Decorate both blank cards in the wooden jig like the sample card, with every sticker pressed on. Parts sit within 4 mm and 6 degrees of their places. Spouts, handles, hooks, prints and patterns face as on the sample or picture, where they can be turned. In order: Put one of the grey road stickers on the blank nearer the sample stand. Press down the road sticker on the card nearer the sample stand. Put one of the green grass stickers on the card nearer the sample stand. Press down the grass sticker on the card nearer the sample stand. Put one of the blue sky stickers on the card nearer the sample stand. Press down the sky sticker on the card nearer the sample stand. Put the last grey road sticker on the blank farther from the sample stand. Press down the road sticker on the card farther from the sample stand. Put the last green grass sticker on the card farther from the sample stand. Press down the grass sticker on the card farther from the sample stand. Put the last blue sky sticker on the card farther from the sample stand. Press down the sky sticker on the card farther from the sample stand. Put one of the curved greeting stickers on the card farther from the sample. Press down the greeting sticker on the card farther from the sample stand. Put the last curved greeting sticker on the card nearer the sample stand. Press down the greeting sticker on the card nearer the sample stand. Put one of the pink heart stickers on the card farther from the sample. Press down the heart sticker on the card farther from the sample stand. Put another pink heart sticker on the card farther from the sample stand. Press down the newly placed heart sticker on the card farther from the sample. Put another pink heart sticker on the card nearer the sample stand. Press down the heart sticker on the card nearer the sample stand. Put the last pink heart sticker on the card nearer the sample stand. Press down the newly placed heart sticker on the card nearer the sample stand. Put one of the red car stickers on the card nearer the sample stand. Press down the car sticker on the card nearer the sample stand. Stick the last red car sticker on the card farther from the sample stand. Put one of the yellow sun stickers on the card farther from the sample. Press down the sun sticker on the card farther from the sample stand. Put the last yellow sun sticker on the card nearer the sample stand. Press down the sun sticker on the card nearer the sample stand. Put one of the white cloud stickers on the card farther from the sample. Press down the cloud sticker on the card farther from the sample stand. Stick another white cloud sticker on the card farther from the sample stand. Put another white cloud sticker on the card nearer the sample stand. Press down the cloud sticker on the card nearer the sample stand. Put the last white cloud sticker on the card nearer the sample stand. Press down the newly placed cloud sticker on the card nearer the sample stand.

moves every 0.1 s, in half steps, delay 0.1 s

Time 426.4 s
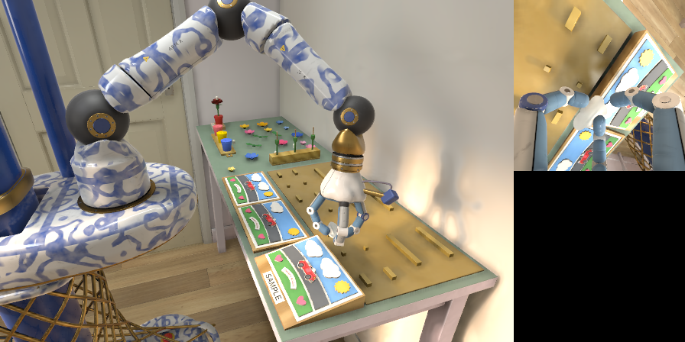C526 R537603382491598480408484464031t500476632i521512632m480511632e485497431

R449498569500490500500
R450500567500490500500
R449502569500488500500
R450504567500488502500
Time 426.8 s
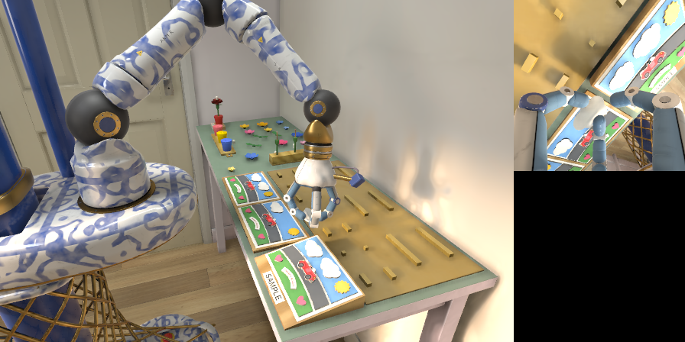C526 R527603397493598480411485457031t500476632i521512632m480511632e475491440

R455518560500490502500
R464532549500490500500
R479538531500490500500
R492534515500492500500
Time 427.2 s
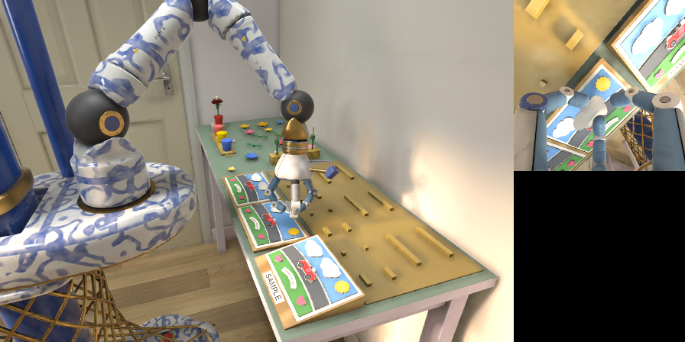C526 R517607410495598479415485450031t500476632i521512632m480511632e467489446

R498522502
R500508498502498500500
hold
hold
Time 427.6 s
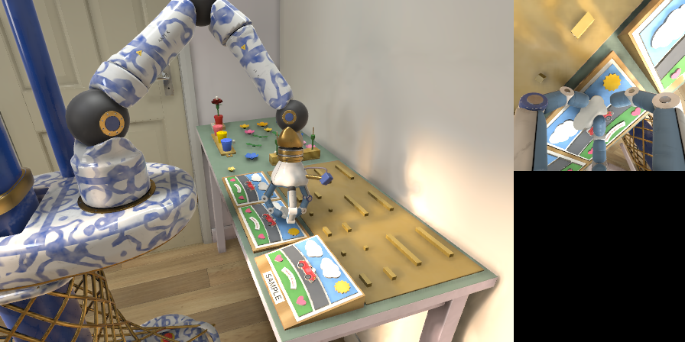C526 R516612411496598479417485447031t500476632i521512632m480511632e468491447

R498506500
R496514499500502502500
R498514500
R500510500
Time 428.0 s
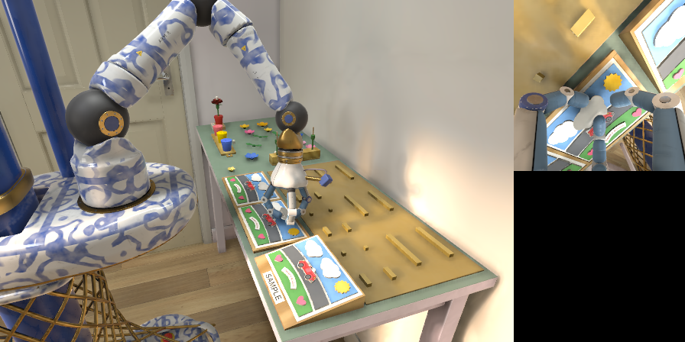C526 R516613411495598479417485447031t500476632i521512632m480511632e469492447

hold
hold
R500500500
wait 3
Rt500499500
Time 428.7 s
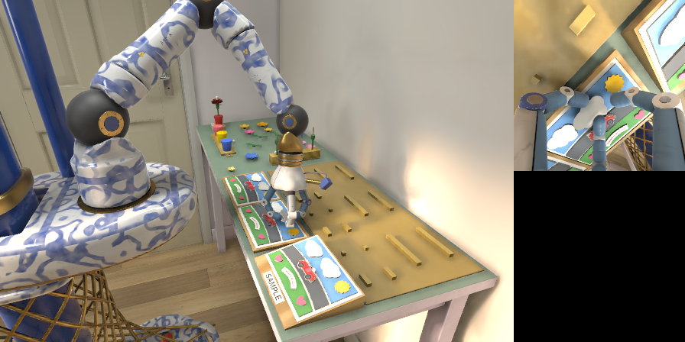C526 R516615412495598479417484447031t500476632i521512632m480511632e470493447

Rt500498500i501501500m499501500
Rt500497500i502501500m498501500
Rt500497500i503502500m497502500
Rt500494500i506503500m494503500
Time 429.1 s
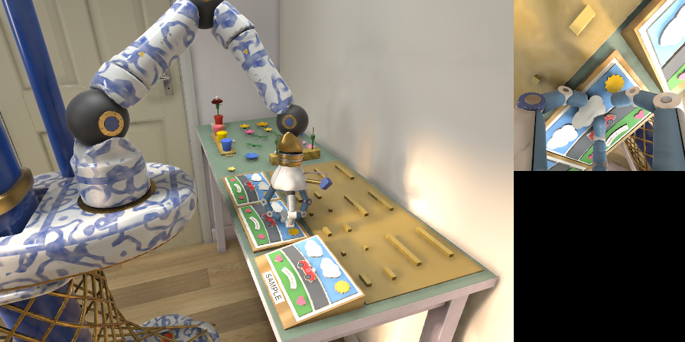C526 R516615412495598479417484447035t500474632i522513632m479512632e470493447

Rt500493500i505503500m494503500
Rt500494501
Rt500495501
Rt500500501
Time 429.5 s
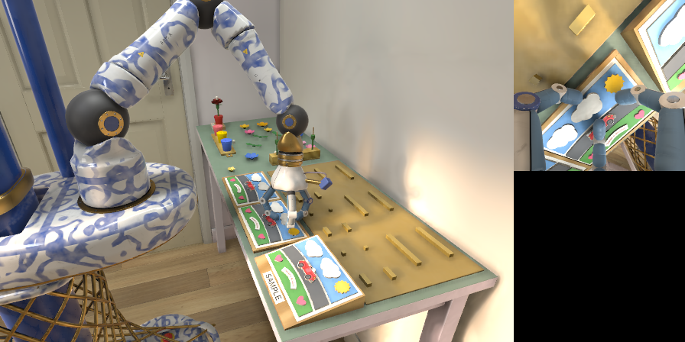C526 R516615412495598479417484447048t500466633i528516632m473515632e470493447

Rt500502500
hold
hold
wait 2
R500494500
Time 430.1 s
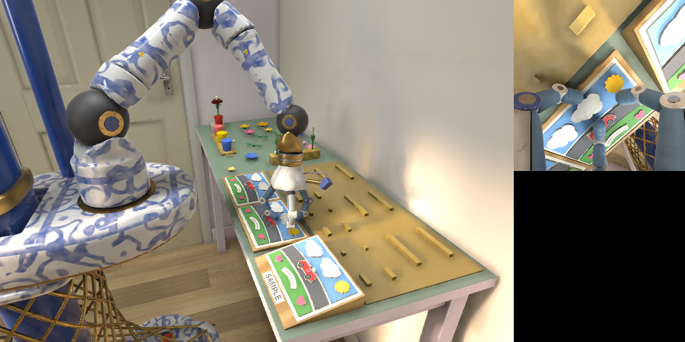C526 R516615412495598479417484447048t500468633i528516632m473516632e470493447

R500488500
R500486500
R496490499
R486490498497502504500
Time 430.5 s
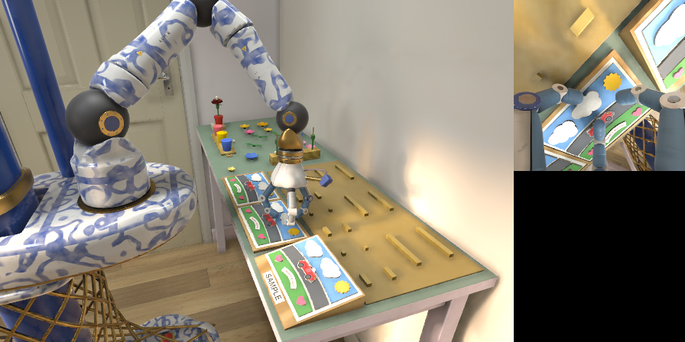C526 R516612411495598479417484447048t500468633i528516632m473516632e469492447

R472490498495502507500
R466494499493502507500
R466498497495502507500
R478504499497500506500
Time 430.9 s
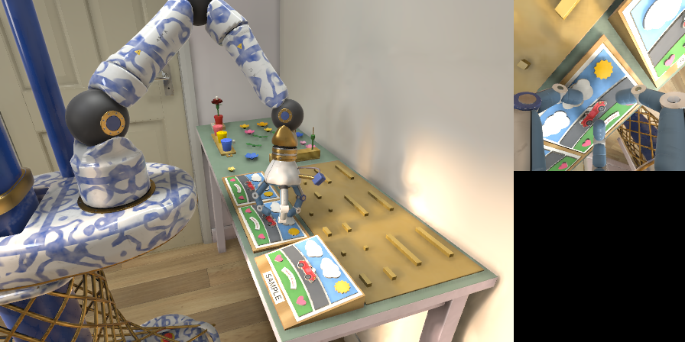C526 R510611411491597476417479449048t500468633i528516632m473516632e466491449

R494510499
R500516500
R500518500
R500512500
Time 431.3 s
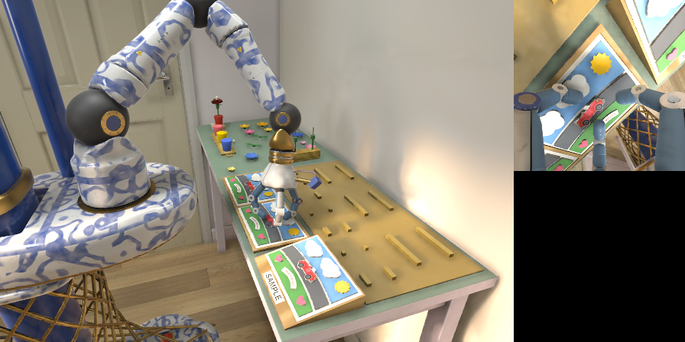C526 R508613411489596475417477449048t500468633i528516632m473516632e466492450

hold
hold
Rt500498502
R498500498t500496505i502502504m497502504
R498482498t500490511i507505511m492505511
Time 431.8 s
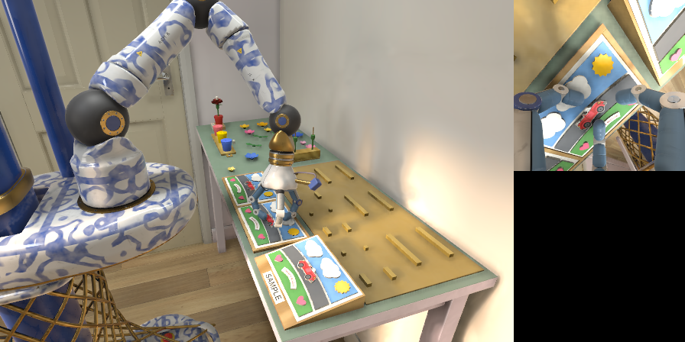C526 R508614411490596475417478449047t500469631i528516633m473516632e467492450

R498458500502500500500t500481515i511507513m488507513
R500428500506500499500t500480511i514508510m486508510
R500404502511498496500t500484505i515508505m485508505
R499394506513498494500t500486500i515509501m485509501
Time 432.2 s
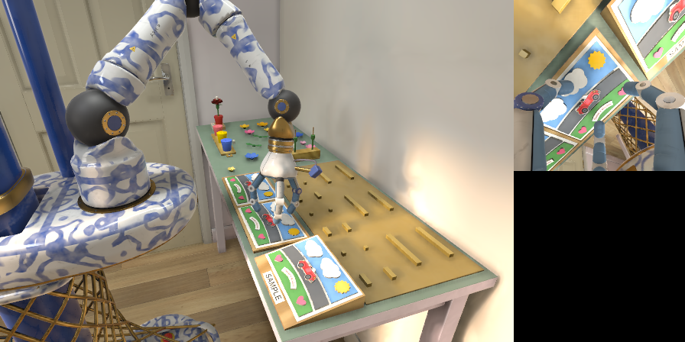C526 R508603411491597478417480448082t500449647i541524646m459524646e463486448

R498392514513498496500t500484499i516509500m484509500
R498396526513500496500t500482499i516509499m484509499
R500404542513500496500t500482500i516509500m484509500
R500432567513498496500t500488501i513507500m487508500
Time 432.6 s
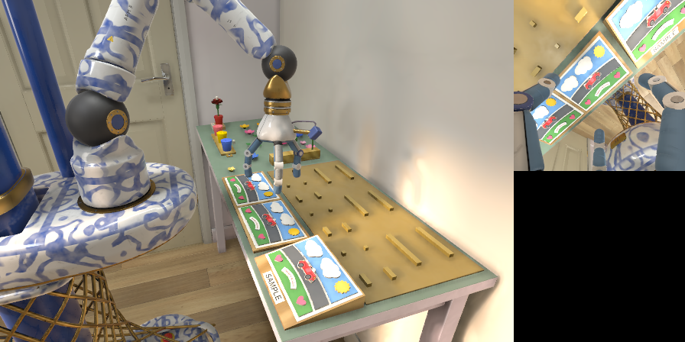C526 R508581415496599488417490446124t500429647i561535647m439535647e449472437

R502462585513498496500
R502486581513498494500t500495500
R499496561513500494500t500498499
R499498532510500497500
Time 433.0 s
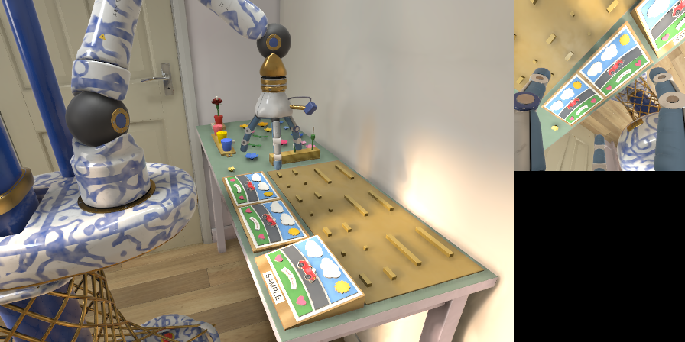C526 R508574431500600497417498444142t500418647i571541647m429541647e441467434

hold
hold
hold
hold
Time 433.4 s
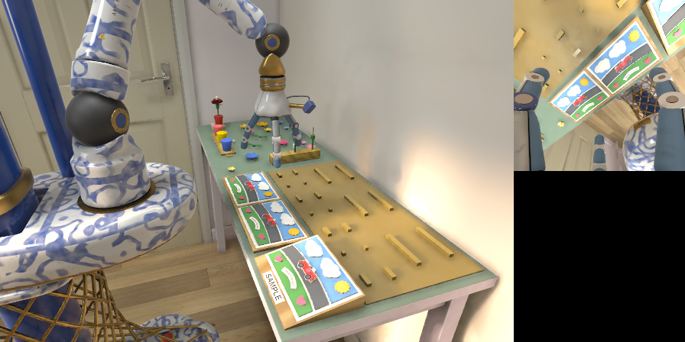C526 R508574434500600500417500444142t500418646i571541647m429541647e440467433

hold
hold
R500500500
hold
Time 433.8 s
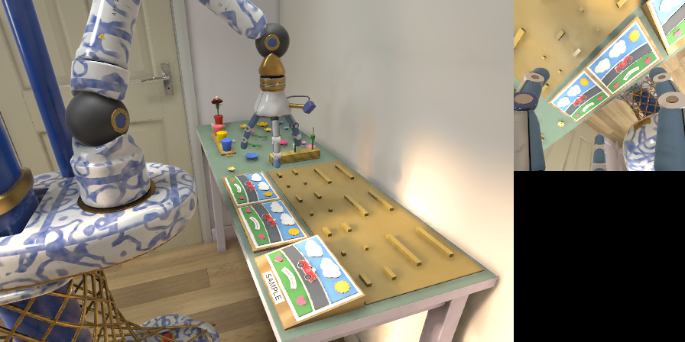C526 R508574434500600500417500444142t500418646i571541647m429541647e440467433

hold
hold
hold
hold
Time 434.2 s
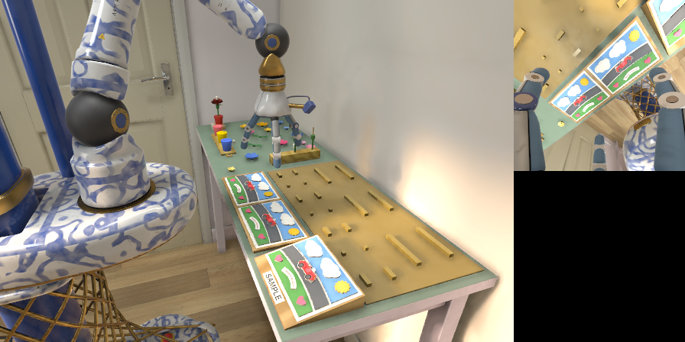C526 R508574434500600500417500444142t500418646i571541647m429541647e440467433

done
